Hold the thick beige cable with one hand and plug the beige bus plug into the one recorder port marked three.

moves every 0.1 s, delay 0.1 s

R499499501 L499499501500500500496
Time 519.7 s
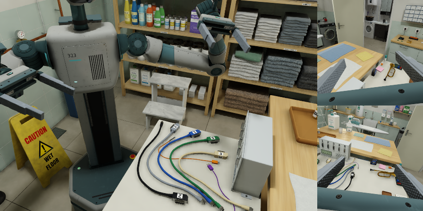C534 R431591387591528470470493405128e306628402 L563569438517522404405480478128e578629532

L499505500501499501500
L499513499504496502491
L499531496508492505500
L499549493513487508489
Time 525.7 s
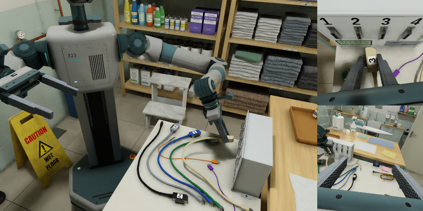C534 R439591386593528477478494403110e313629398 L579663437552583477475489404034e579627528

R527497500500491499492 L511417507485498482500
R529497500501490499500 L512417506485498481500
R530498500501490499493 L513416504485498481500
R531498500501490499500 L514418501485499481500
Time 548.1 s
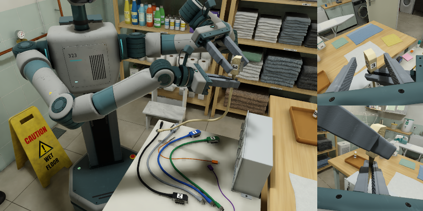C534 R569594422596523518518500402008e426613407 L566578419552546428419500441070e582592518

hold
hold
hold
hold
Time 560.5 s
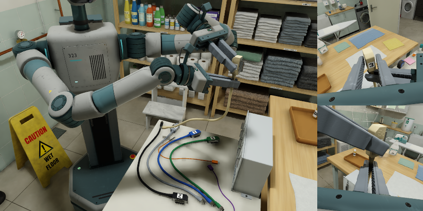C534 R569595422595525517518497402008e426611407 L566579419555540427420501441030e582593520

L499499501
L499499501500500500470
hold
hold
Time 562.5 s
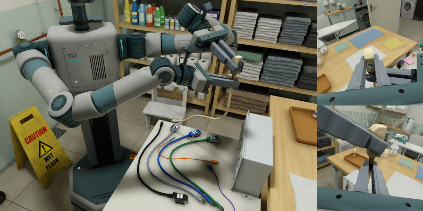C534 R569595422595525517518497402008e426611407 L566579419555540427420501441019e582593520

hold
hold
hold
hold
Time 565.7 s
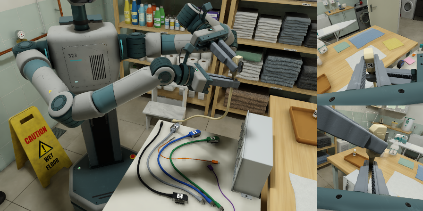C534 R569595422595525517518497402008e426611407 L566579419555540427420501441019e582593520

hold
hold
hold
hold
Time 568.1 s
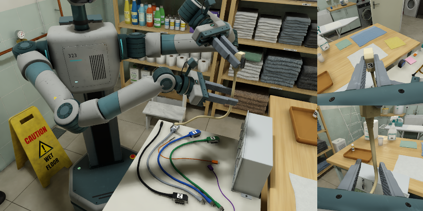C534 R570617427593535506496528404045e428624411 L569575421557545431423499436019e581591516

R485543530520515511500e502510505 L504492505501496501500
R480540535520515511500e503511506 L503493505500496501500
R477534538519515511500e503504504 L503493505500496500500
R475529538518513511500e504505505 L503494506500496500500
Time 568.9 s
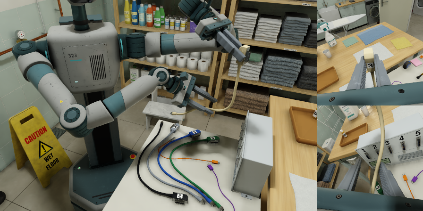C534 R559638447585553497463556426045e429627413 L572572424561545435428499431019e581589514

hold
hold
hold
hold
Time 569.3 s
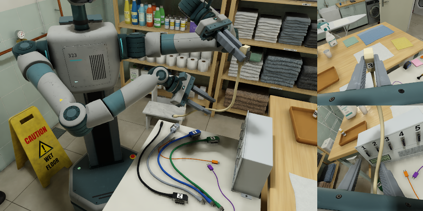C534 R559638447584554497462556427045e429626413 L572572423561545435428499431019e581589514

hold
hold
hold
hold
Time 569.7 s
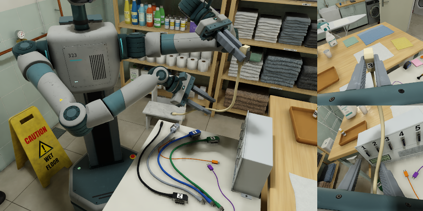C534 R559638447584554497462556427045e429626413 L572572423561545435428499431019e581589514

hold
hold
hold
hold
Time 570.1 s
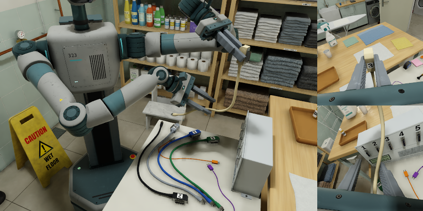C534 R559638447584554497462556427045e429626413 L572572423561545435428499431019e581589514

hold
hold
hold
hold
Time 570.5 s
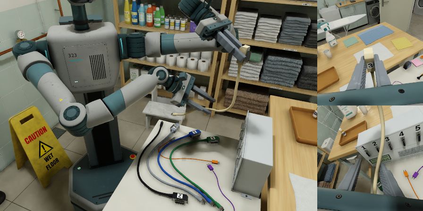C534 R559638447584554497462556427045e429626413 L572572423561545435428499431019e581589514

hold
hold
hold
hold
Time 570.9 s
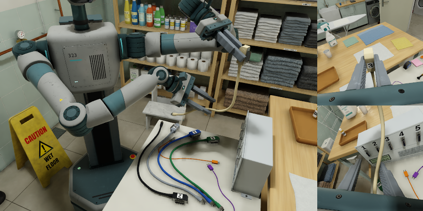C534 R559638447584554497462556427045e429626413 L572572423561545435428499431019e581589514

R498499501500500500460
R498499501500500500460
R498499501500500500460
R499499501500500500487
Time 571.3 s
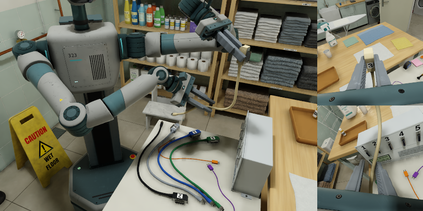C534 R559638447584554498462556427008e429626413 L572572423561545435428499431019e581589514

hold
R499498501
hold
hold
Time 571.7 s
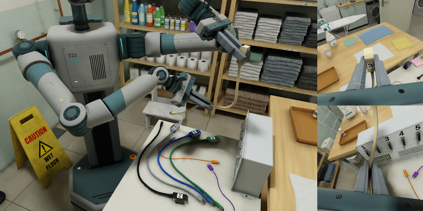C534 R559638447584554498462556427008e429626413 L572572423561545435428499431019e581589514

hold
hold
hold
hold
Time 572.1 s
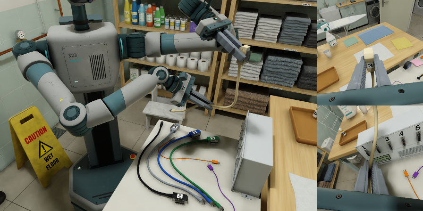C534 R559638447584554498462556427008e429626413 L572572423561545435428499431019e581589514

hold
hold
hold
hold
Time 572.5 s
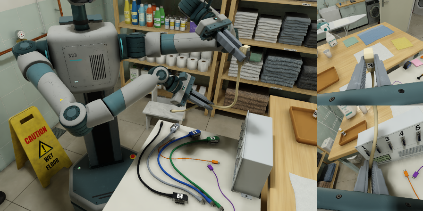C534 R559638447584554498462556427008e429626413 L572572423561545435428499431019e581589514

hold
hold
R495499500497498501500 L498502501501500501500
R490500499493495502500 L497507500
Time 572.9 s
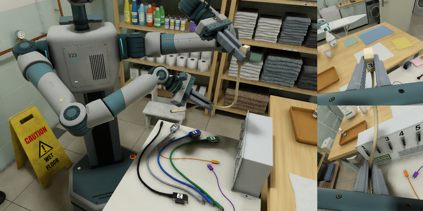C534 R559638447584554498462556426008e429626413 L572572423561546435428499431019e581589514

R481501498487490503500 L496516498503500503500
R474502497482486505500 L494524497504500504500
R469503495478483506500 L494529496505500505500
R467503495476481507500 L493532496505500505500
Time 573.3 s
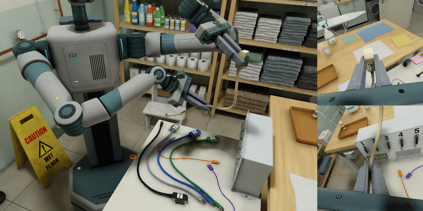C534 R552639446582558499469542414008e424619407 L571578422560549437428499431019e581591514

R466503495475480508500 L494533496506500505500
R466503495475480508500 L493534496506500505500
R467504494475480508500e483462485 L493536496506500505500
R468504492476480507500 L493538496506500505500
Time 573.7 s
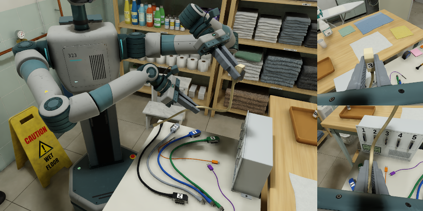C534 R541641445576565499489511401008e417607400 L569590421557556440428500431019e581594514

R472505491476481507500 L493542496505500505500
R477506490476481508500 L494546496505501506500
R482508489475481508500 L494552496505501506500
R486510488475480507500 L494557496505500506500
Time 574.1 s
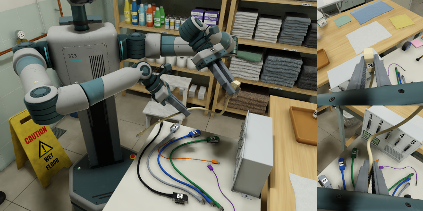C534 R532644441570572496513482403008e413595398 L568606419554563444428500431019e582599515

R488511487475480507500 L493561495505500505500
R490511485476481507500 L493562495505500505500
R492511485476481507500 L494562496505500504500e500516504
R494513486476481506500 L495561498504499504500e500515505
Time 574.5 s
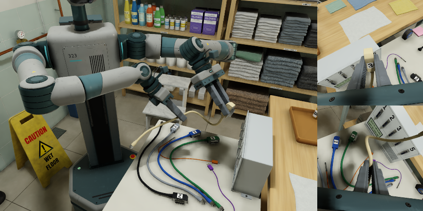C534 R528648436565576490538457418008e413587399 L566628416550570448428500431019e582605516

R496516487476481504500 L498558501502497502500
R499519487477481501500 L501554504500495500500
R505526487480481497500 L505547508498491496500
R510531488482480493500 L510540513495488492500
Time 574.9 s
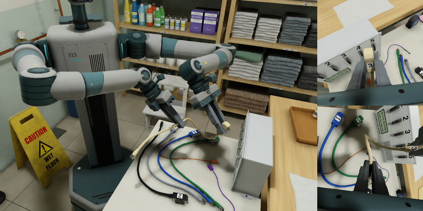C534 R528654432564575484557439445008e414585399 L566649417550572452431500428019e581611517

R515537490484479489500e492540491 L515533518493484488500
R518539492486479486500e491551491 L518527521491482486500
R520540493489480485500 L520522521490481486500
R521538493491483486500e488567496 L521519520491483486500
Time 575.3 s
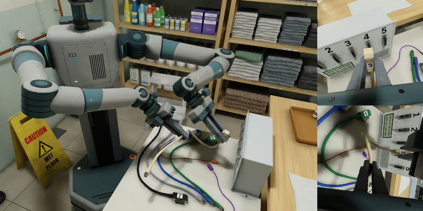C534 R535670427578561490558422477008e411601396 L573662423570558459449502414019e580619515

R520533493493486489500e492564501 L520517515493486488500
R519526495495490491500e495556505 L519515510495490491500
R515517495497494494500e498541506 L515510505496493494500
R510510497e498528505 L510506503
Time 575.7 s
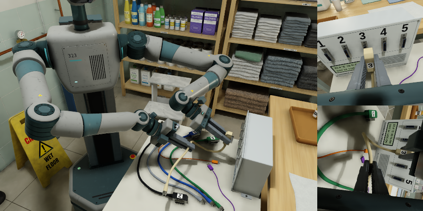C534 R542680425585552497551415491008e408620397 L580668427582547466461500408019e579624514

R504504499499499498500e499515503 L504502501
hold
hold
hold
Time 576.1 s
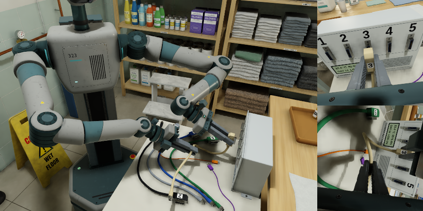C534 R543682424586551498550414492008e408624398 L581669427582546467463500407019e579625514

hold
hold
R499498500
R500497500
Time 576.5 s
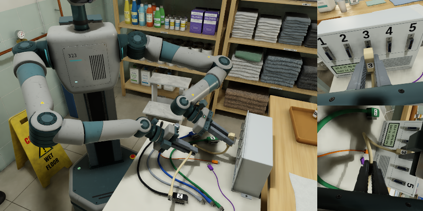C534 R543682424586551498550414492008e408624398 L581669427582546467462500407019e579625514

hold
hold
hold
hold
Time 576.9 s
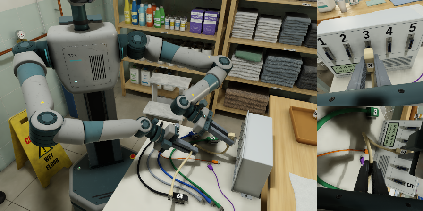C534 R544682424586551498550414492008e408623398 L581669427582546467462500407019e579625514

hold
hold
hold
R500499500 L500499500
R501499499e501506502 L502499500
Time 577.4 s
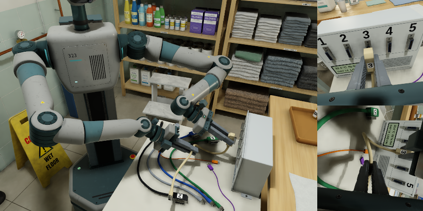C534 R544682424586551498550414492008e409623398 L581669427582546467462500407019e579625514

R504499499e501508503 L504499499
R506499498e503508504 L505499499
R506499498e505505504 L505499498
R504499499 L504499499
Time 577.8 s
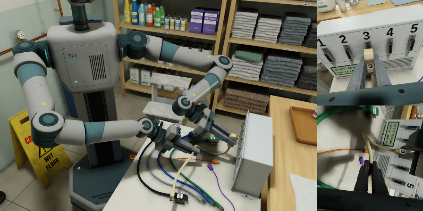C534 R546682423586551498550414492008e409625399 L583669427582546467463500407019e579624515

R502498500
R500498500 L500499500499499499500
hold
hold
